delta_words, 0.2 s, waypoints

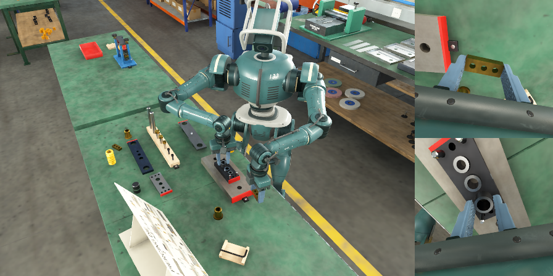R 34 991 1121, 1 100 1, -98 1 -21, 30. L 158 964 891, 0 100 1, 32 1 -95, 56. Base. Camera 1067, -2 61 80, 100 4 0

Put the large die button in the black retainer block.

R left 1 up 2 tipaway 0 open 8 L up 1 tipaway 0 close 10 B500500500
